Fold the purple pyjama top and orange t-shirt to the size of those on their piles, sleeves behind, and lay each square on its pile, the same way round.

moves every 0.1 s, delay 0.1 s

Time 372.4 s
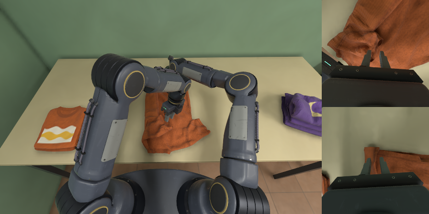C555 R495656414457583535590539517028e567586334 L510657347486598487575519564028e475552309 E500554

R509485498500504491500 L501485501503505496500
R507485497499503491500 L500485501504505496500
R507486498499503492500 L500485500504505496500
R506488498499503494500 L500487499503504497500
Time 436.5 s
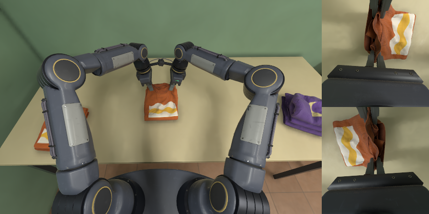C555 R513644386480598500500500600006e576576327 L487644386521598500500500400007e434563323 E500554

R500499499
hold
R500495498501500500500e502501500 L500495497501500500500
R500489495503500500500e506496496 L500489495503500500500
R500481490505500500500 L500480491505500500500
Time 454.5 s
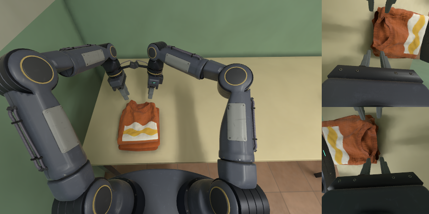C555 R486640370481596478495521598026e557579333 L457640368522596481505479402027e426551310 E500554

hold
L500499499
R500499499
R503496498501501500508 L499496499502499501507
R508489497503504499500 L497489497503498502500
R516481494505507498521 L495481495505495503521
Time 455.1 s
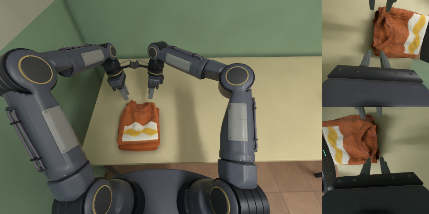C555 R488637369481597482499518598027e559577331 L456637368521596484508482402027e426549308 E500554

R523474492507510498500 L492474493507493503500
R527471490508512497526e528472478 L491471492508492504532
R529471489509513497500 L490470490508491505500
R529474489508512497511 L490473490508491504514
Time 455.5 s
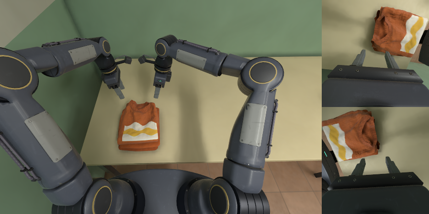C555 R498627366483598495514508599061e571564322 L452627365517599496519493402061e425541296 E500554

R530475488507512496500 L490476489508491504500
R530477487506512497507 L491478488506491504507
R531478486504511497500 L492478486504490503500
R531479485503510498507 L491479485503489502507
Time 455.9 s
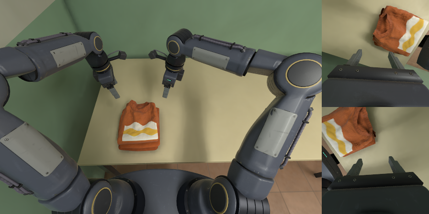C554 R510617361488599506531498595078e579553309 L448617361511599507533503406079e424535283 E500554

R530481484502510498500 L491480485502490502500
R532481483502511498507e516484466 L492480483502490502506
R533482482502510498500e514485465 L492481481502490502500
R534483481502510498507 L492483480502490502507
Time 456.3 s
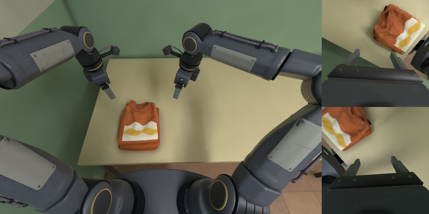C554 R525608353492599512547493588098e585545294 L444608353507599512548507413098e423533273 E500554

R534484480502511498500 L492484479503489502500
R534485479502511497507 L493485478503489502507
R534486478502510497500 L493487477502490502500
R531489480502509498503 L494489479502491502504
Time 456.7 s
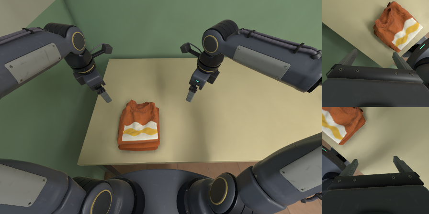C554 R540602345497599516559489580109e586537274 L441602344502599517561512421110e421532261 E500554

R524493484502507499500 L496492483502493502500
R516495489501505499500 L497495489501496501500
L499498495500498500500
L500500498
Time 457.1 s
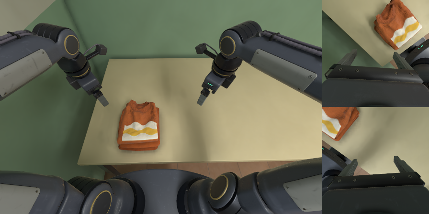C554 R545601342499598518564487576109e583534263 L440601341500598518565514425110e420532255 E500554

R500500500
hold
L500499499
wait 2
R500499498
hold
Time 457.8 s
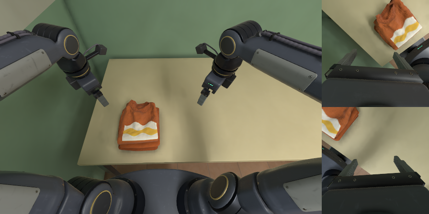C554 R545601342499598517564487576109e583534263 L440601341500598518565514425110e420532255 E500554

hold
hold
E493497
E472490
E440478
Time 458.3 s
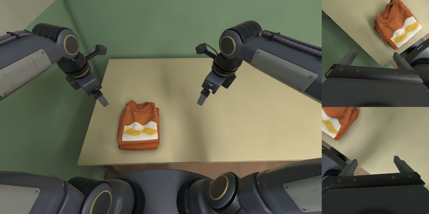C554 R542601343499598517561487578109e582534265 L437601339499598518567514427110e419532253 E498554

E406466
E377455
E359449
E353447
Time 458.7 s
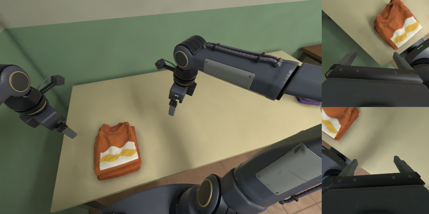C546 R499603348493598516529487595109e565536291 L403603307493598516589514457110e418534220 E477546

R501500499 E361449
E381457
E413468
hold
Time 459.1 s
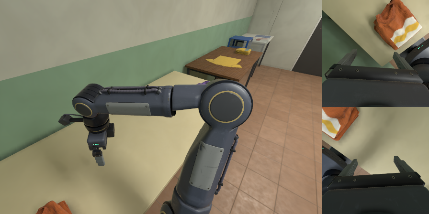C534 R435608327485598509473487595109e522541315 L377607240485598510598514512110e437539175 E444534

hold
hold
hold
hold
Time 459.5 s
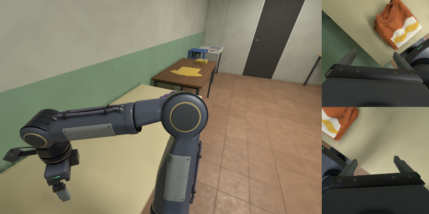C532 R424609319484598507462487591109e511542316 L377608225484598508596514523110e444540168 E437532

hold
hold
hold
hold
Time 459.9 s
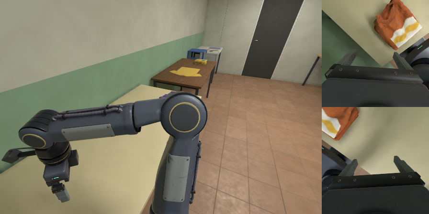C532 R424609318484598507462487591109e511542316 L377608225484598508596514524110e444540168 E437531

hold
hold
hold
hold
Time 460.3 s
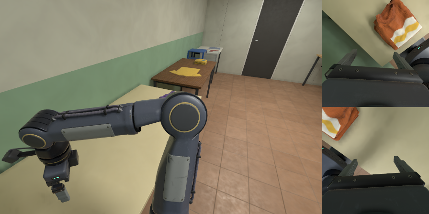C532 R424609318484598507462487591109e511542316 L377608225484598508596514524110e444540168 E437531

done
